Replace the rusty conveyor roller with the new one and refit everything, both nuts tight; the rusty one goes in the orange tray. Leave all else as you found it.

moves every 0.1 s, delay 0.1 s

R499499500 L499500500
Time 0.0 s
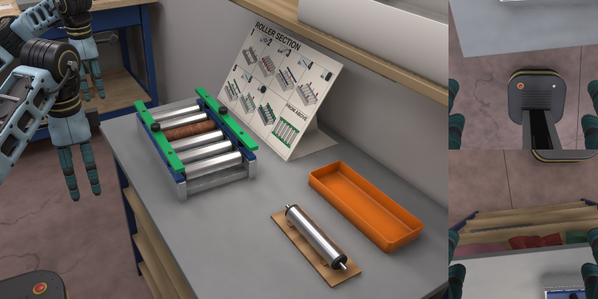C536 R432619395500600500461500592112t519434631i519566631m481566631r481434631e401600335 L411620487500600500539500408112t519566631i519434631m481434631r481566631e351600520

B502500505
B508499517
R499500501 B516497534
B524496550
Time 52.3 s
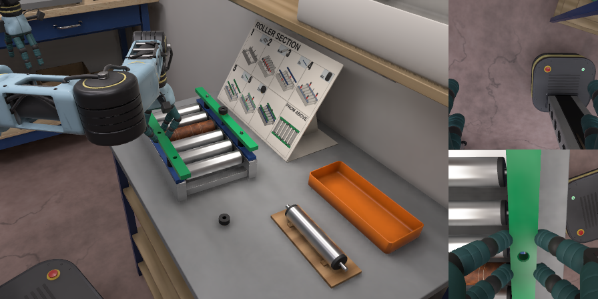C536 R460635453499600501410500456017t518484629i519517630m481516631r481484630e458574376 L346623538500600500571500429112t519566631i519434631m481434631r481566631e270578538

R519500439499500501500
R519500439
R518500439
R518500439
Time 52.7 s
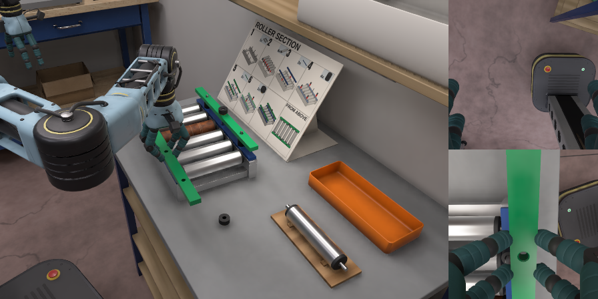C536 R467635431498600501410499456017t518484629i519517630m481516631r481484630e449580358 L346623538500600500571500429112t519566631i519434631m481434631r481566631e270578539

R518500439e465517467
R518502439e465518471
R518507441499500501500e468517476
R514520452
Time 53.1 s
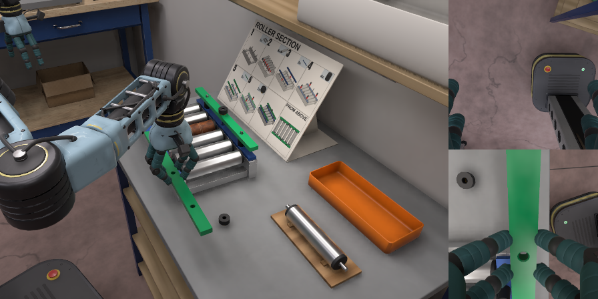C536 R474636411498600501410499456017t518484629i519517630m481516631r481484630e437585346 L346623538500600500571500429112t519566631i519434631m481434631r481566631e270578539

R510534465
R505545480
R502550491
R499552497e503500502
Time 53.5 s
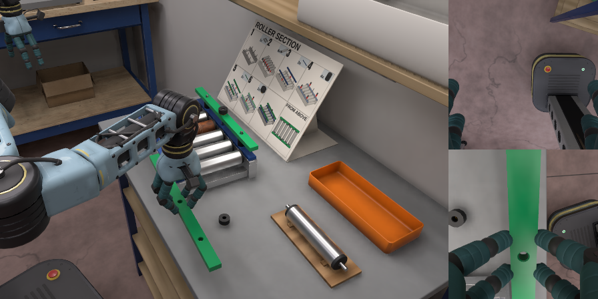C536 R477647400497600500410497456017t518484629i519517630m481516631r481484630e430588341 L346623538500600500571500429112t519566631i519434631m481434631r481566631e271578539

R498550499e506499504
R498542499e506500504
R499531499t501527485i499457469m499456466
R499522499
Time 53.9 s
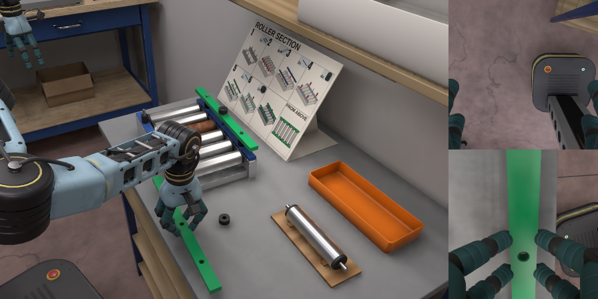C536 R477661400497600500410497456017t518484629i519517630m481516631r481484630e432588342 L346623538500600500571500429112t519566631i519434631m481434631r481566631e270578539

R499515500
R499509500
hold
hold
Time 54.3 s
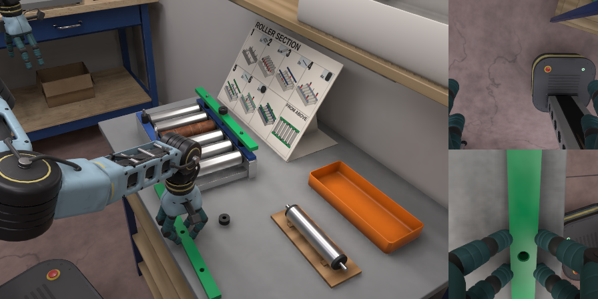C536 R477667400497600500410498456017t519484629i519517630m481516631r481484630e434587343 L346623538500600500571500429112t519566631i519434631m481434631r481566631e270578539

hold
Rt500521490i499465479m499464477r499534480
Rt500508497i500487495m500486494r500513495
Rt500499500i500501500m500501500r500499500
Rt500497500i500503500m500503500r500497500
Rt500495500i500504500m500504500r500495500
Rt500493501i500505500m500507500r500493501
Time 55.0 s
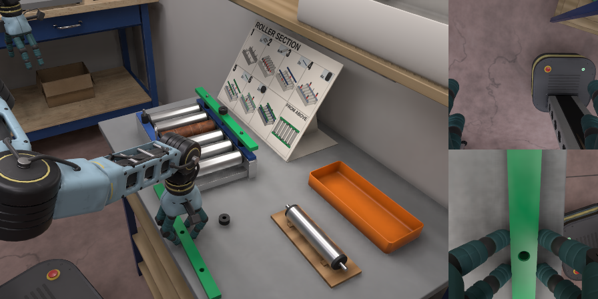C536 R477667400497600500410498456023t519481630i519520630m481520631r481481630e433587343 L346623538500600500571500429112t519566631i519434631m481434631r481566631e271578539

Rt500492501i500506500m500508500r500492501
Rt499492502m500506500r500492501
Rt499493502i500502501m500502500r500493501
Rt499494502m500499500r500494501
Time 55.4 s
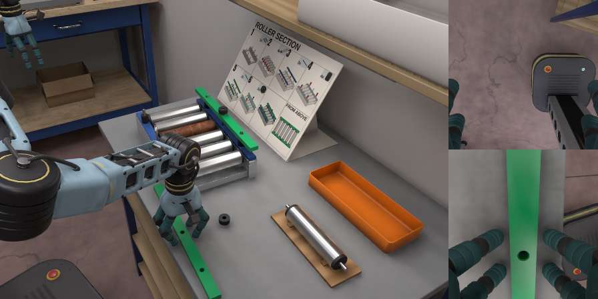C536 R477667400498600500410498456035t519475630i519526631m481527631r481475631e433587343 L346623538500600500571500429112t519566631i519434631m481434631r481566631e271578539

R500499500t500497501i500499500r500499500
R500487500t500505499i500491498m500491498r500510498
R500470500t500512497i500483495m500483495r500519495
R500450500t500501500i500502500m500501500r500501500
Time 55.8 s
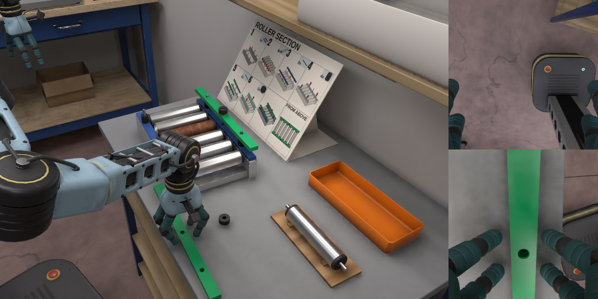C536 R477666400498600500410498456030t518476631i519522630m481522630r481476630e433587343 L346623538500600500571500429112t519566631i519434631m481434631r481566631e271578539

R498436500
R498429503499500500500
R496430510497499499500
R490444528494499497500
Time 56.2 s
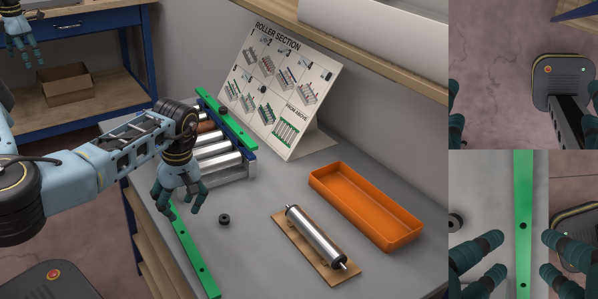C536 R477646401498600500410498456033t518475631i519525631m481524631r481476631e430587341 L346623538500600500571500429112t519566631i519434631m481434631r481566631e271578539

R484461547490500495500
R479479562487500494500
R477489570486500493500
R476496572485500493500e556474571
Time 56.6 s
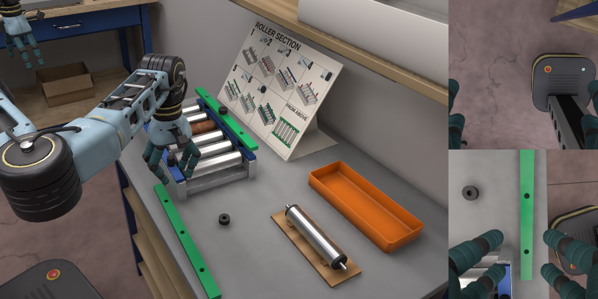C536 R473633415504599489410499456035t518475631i519526631m481525631r481475631e440583348 L346623538500600500571500429112t519566631i519434631m481434631r481566631e271578539

R476497572486500493500e551473584
R475498571486500492500e542474591
R476498571486500492500e530475600
R476498572486500492500e518481604
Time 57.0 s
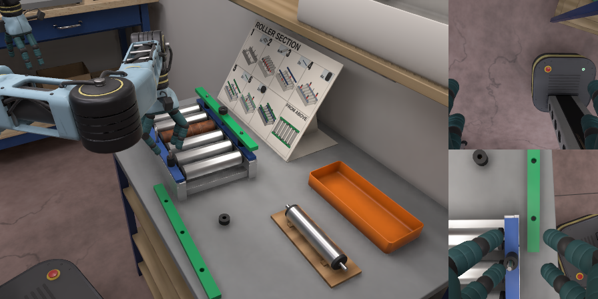C536 R466632438512595472410499456035t518475631i519526631m481525631r481475631e457575373 L346623538500600500571500429112t519566631i519434631m481434631r481566631e270577539

R476498570486500493500e505482603
R478498562489500493500e495484590
R482499548491500494500e488483572
R489499530
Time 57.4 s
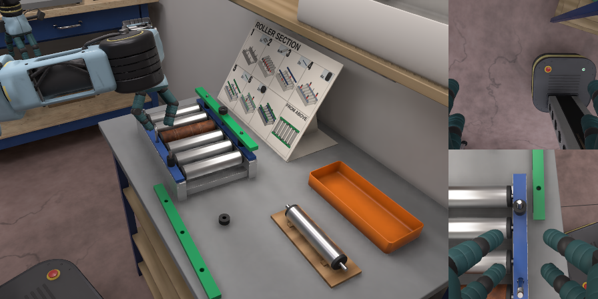C536 R458632460519588457410499457035t518475631i519526631m481525631r481475631e461569406 L346623538500600500571500429112t519566631i519434631m481434631r481566631e270578539

hold
hold
hold
hold
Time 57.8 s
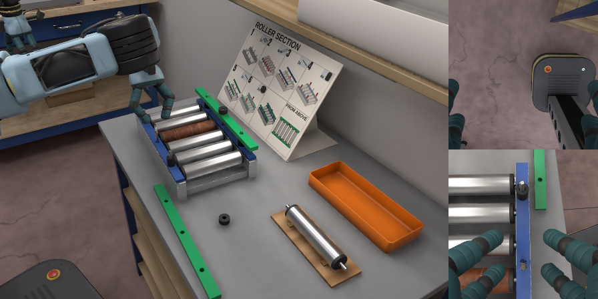C536 R456632465521586455410500457035t518475631i519526631m481525631r481475631e458566417 L346623538500600500571500429112t519566631i519434631m481434631r481566631e270578538

hold
R500509499
R500520499
R500532498500499500500
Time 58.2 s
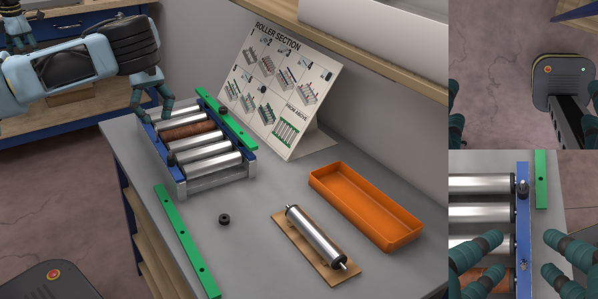C536 R457633465521587455410500457035t518475631i519526631m481525631r481475631e458566417 L346623538500600500571500429112t519566631i519434631m481434631r481566631e270578538

R500538498
R499537499
R499533499e500513506
R499526499e499509507
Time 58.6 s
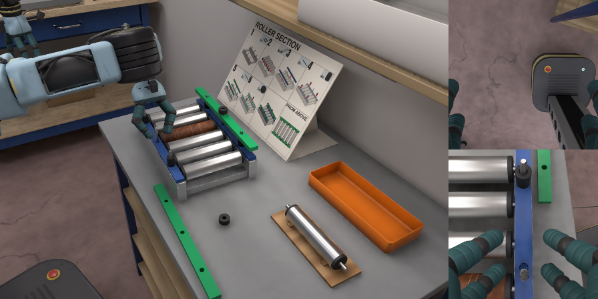C536 R457645465522586455410499456035t518475631i519526631m481525631r481475631e459571419 L346623538500600500571500429112t519566631i519434631m481434631r481566631e270578539

R500520498
R500512499
hold
hold
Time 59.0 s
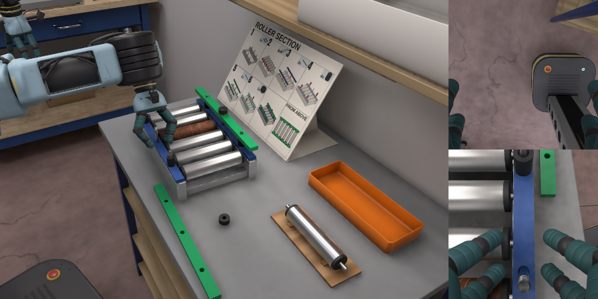C536 R457651465522587455410500456035t518475631i519526631m481525631r481475631e458574421 L346623538500600500571500429112t519566631i519434631m481434631r481566631e270578538

hold
hold
Rt500512500i500489500m500489500r500511500
hold
Rt500508500i500489500m500489500r500511500
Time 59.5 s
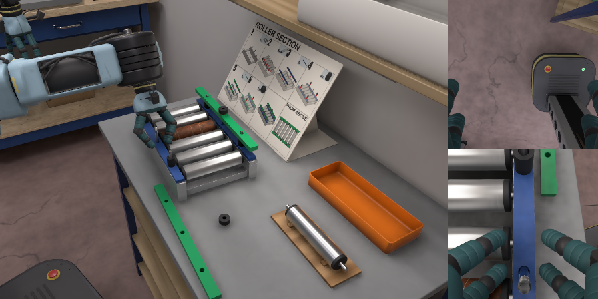C536 R457651465522587455410500456024t518481631i519521631m481521631r481479631e458574421 L346623538500600500571500429112t519566631i519434631m481434631r481566631e270578538

Rt500504500i500496500m500501500r500505500
Ri500499500m500498499r500502499
Rt500508497i500491496m500487495r500512495
Rt500515493i500479490m500474489r500524489
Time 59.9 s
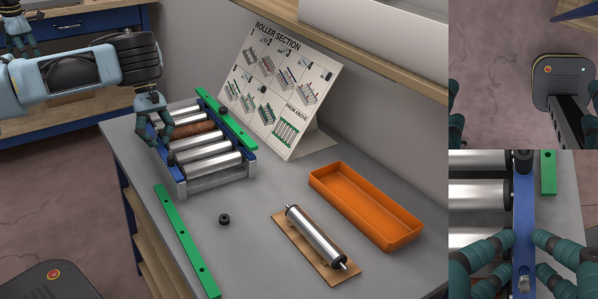C536 R457651465522587455410500456011t518487631i519514631m481519631r481483631e458574421 L346623538500600500571500429112t519566631i519434631m481434631r481566631e270578538

Rt500519489i500472483m500466482r500532482
Rt500512493i500480488m500468483r500530483
Rt500509495i500484491m500471485r500528485
Ri500485492m500472486r500527486
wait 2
R500496498
R500493498
R500488498
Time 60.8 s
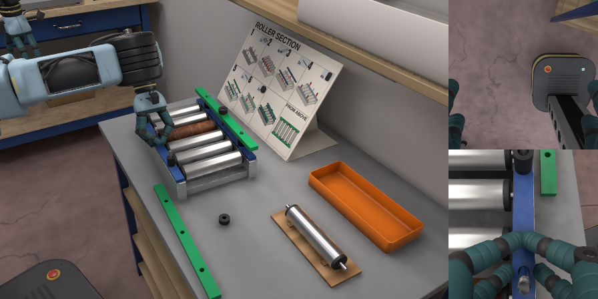C536 R457651465522587455410500456000t518495627i519505627m481516631r481484631e458574421 L346623538500600500571500429112t519566631i519434631m481434631r481566631e270578538

R499486499
R499488499
hold
hold
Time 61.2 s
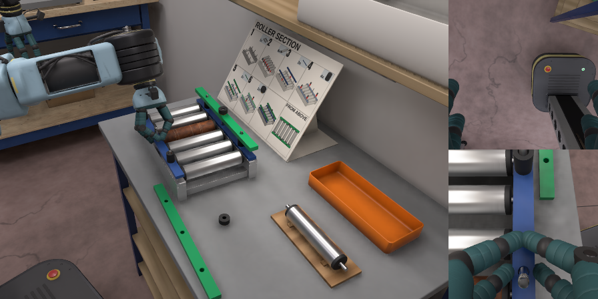C536 R457648465522587455410500456000t518495627i519505627m481516631r481484631e459572420 L346623538500600500571500429112t519566631i519434631m481434631r481566631e270578538

R500499499
hold
hold
hold
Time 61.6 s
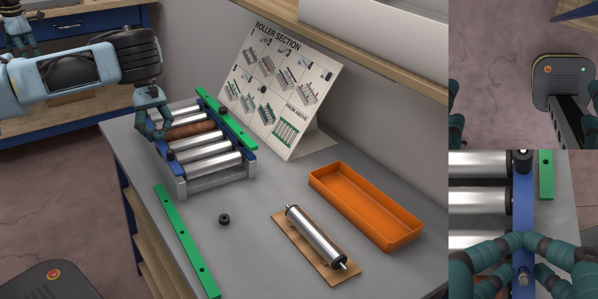C536 R457647465522587455410500456000t518495627i519505627m481516631r481484631e459572419 L346623538500600500571500429112t519566631i519434631m481434631r481566631e270578538

hold
R499498499
R499495500
R499488500
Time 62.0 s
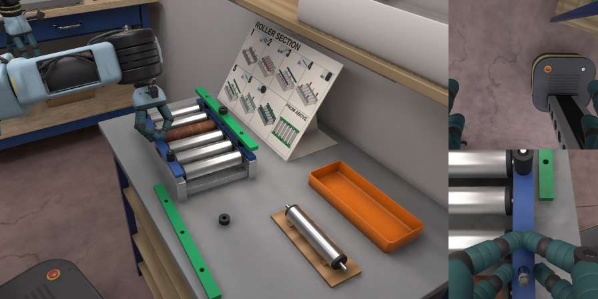C536 R457647465522587455410500456000t518495627i519505627m481516631r481484631e459572419 L346623538500600500571500429112t519566631i519434631m481434631r481566631e270578538

R499482500
R499477499
R500476499
R500475499
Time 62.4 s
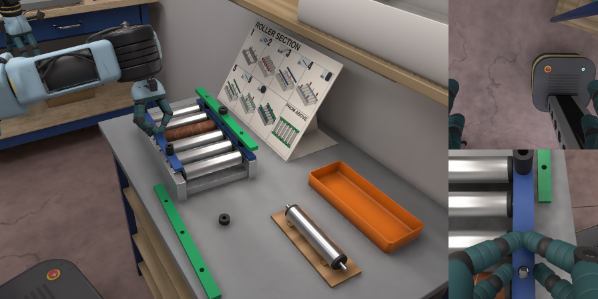C536 R456643465522587455410500456000t518495627i519505627m481516631r481484631e459570419 L346623538500600500571500429112t519566631i519434631m481434631r481566631e270578538

R500477499
R500483499
hold
hold
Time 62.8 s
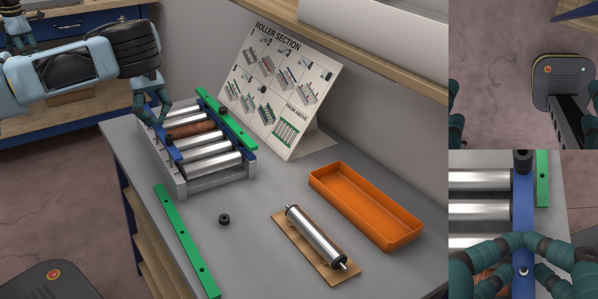C536 R457635465522587455410500456000t518495627i519505627m481516631r481484631e459568417 L346623538500600500571500429112t519566631i519434631m481434631r481566631e270578538

hold
hold
R505499487
R511499474e505497476
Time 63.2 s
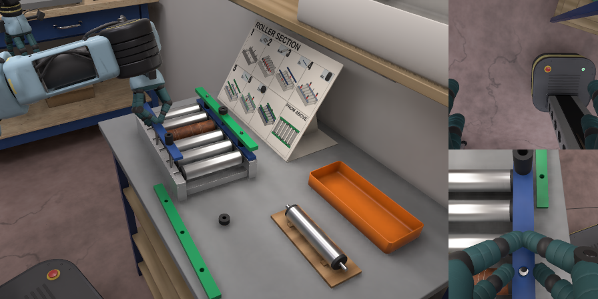C536 R457635465522587455410500456000t518495627i519505627m481516631r481484631e458567417 L346623538500600500571500429112t519566631i519434631m481434631r481566631e270578538

R518499459e507497460
R522499450e506497451
R524500446
R524500444500501500500
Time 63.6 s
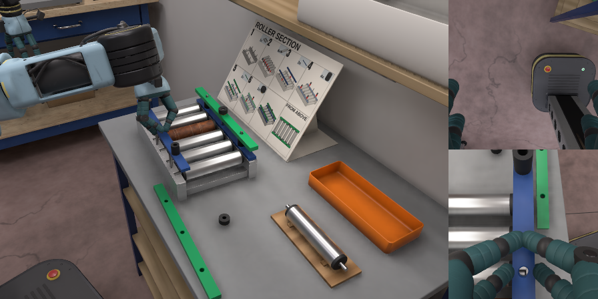C536 R462635453522587455410500456000t518495627i519505627m481516631r481484631e460566407 L346623538500600500571500429112t519566631i519434631m481434631r481566631e270578538

R524500444
R525500444
R525499444
R525499444
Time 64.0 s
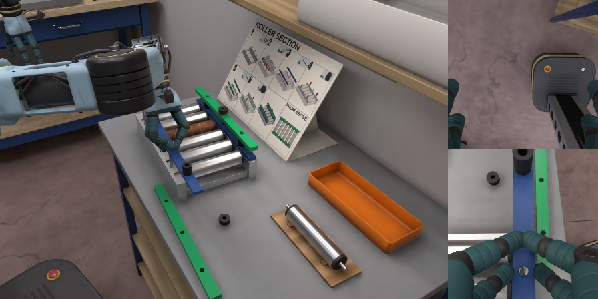C536 R471635435521587456410500456000t518495627i519505627m481516631r481484631e460569387 L346623538500600500571500429112t519566631i519434631m481434631r481566631e270578538

R525499444
R524500444
R524500443
R524499445
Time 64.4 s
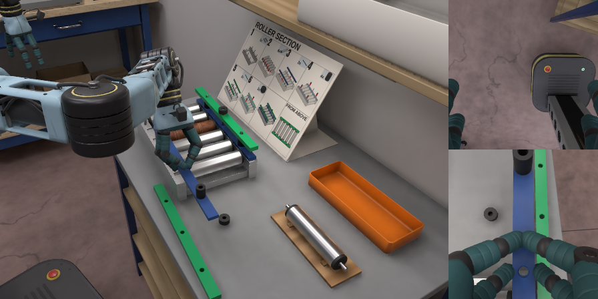C536 R479635417521587456410500456000t518495627i519505627m481516631r481484631e455574369 L346623538500600500571500429112t519566631i519434631m481434631r481566631e270578538

R521499452
R517499461
R510499475
R505499487499501499500
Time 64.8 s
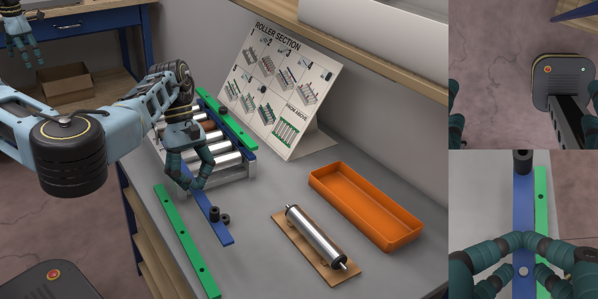C536 R486635402521587456410500457000t518495627i519505627m481516631r481484631e447581356 L346623538500600500571500429112t519566631i519434631m481434631r481566631e270578539

hold
hold
hold
R499499499
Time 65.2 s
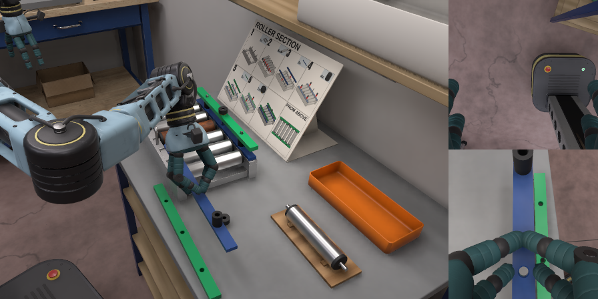C536 R487635400521587455410500457000t518495627i519505627m481516631r481484631e446582355 L346623538500600500571500429112t519566631i519434631m481434631r481566631e270578539

hold
R496499498
R485499494500499500500
R476504490499499500500
R475517488
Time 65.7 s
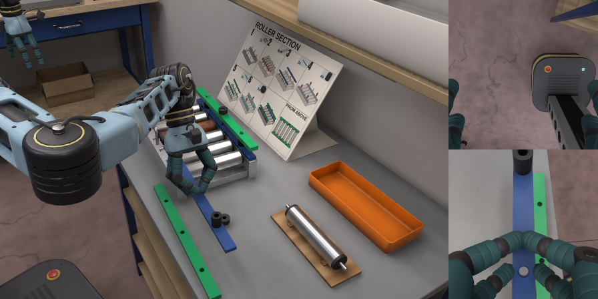C536 R486635400522587455410500457000t518495627i519505627m481516631r481484631e445582354 L346623538500600500571500429112t519566631i519434631m481434631r481566631e270578539

R480531490
R488542494
R494547497500500501500
R497548499
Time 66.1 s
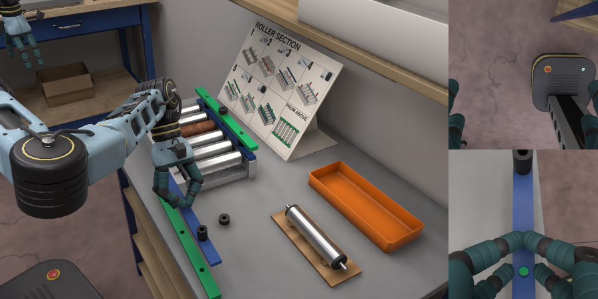C536 R479643397522586454410500456000t518495627i519505627m481516631r481484631e442584351 L346623538500600500571500429112t519566631i519434631m481434631r481566631e270578539

R498544499
R498535499
R499524500
R499517500
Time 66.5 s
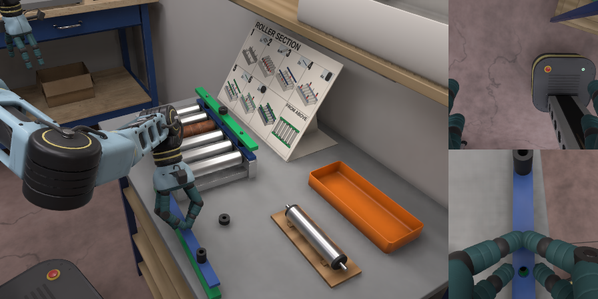C536 R479658396521586453410499457000t518495627i519505627m481516631r481484631e445584354 L346623538500600500571500429112t519566631i519434631m481434631r481566631e270578539

R499512500
hold
hold
hold
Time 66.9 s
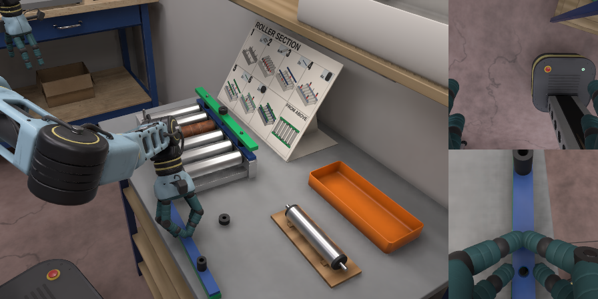C536 R479663396521586454410499457000t518495627i519505627m481516631r481484631e446584355 L346623538500600500571500429112t519566631i519434631m481434631r481566631e270578539

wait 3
Rt500508496i500486493m500474487r500526487
Rt500499500i500497498m500484493r500515493
Rt500485503i500513503m500502499r500498499
Rt500478503i500523504m500512500r500488500
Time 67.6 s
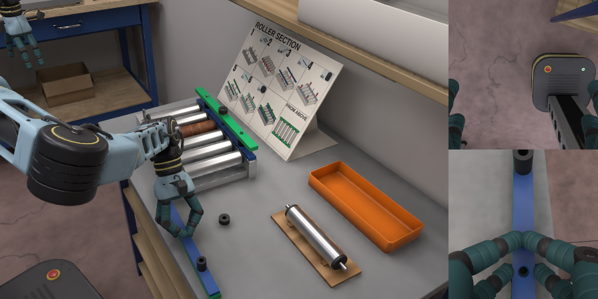C536 R478663396521586454410499456000t518493628i519506627m481517631r481484631e446584355 L346623538500600500571500429112t519566631i519434631m481434631r481566631e270578539

Rm500513500r500487500
Rt500489501i500514502m500511501r500488501
Rm500505500r500495500
Rm500501500
